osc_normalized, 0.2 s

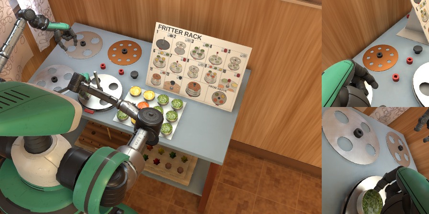R 448 190 55, 13 -13 -98, 65 76 -1, 32, tips 15 14 124, 16 77 125, 6 45 63, -10 43 56, -22 42 51. L 591 339 154, -17 -37 -91, -91 42 0, 20, tips 15 -22 124, 15 -71 126, 6 -44 75, -10 -40 67, -21 -39 60. Base. Camera -187 -507 1213, 51 25 -83, 43 -90 -1

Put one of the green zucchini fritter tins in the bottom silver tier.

[0.013, 0.005, -0.006, 0.000, 0.000, 0.000, 0.65, 0.000, 0.000, 0.000, 0.000, 0.000, 0.000, 0.000, 0.000, 0.000, 0.000, 0.000, 0.000, 0.000, 0.000, 0.000, 0.000, 0.000, 0.000, 0.000, 0.000, 0.000, 0.58, 0.000, 0.000, 0.000, 0.000, 0.000, 0.000, 0.000, 0.000, 0.000, 0.000, 0.000, 0.000, 0.000, 0.000, 0.000, 0.000, 0.000, 0.000]
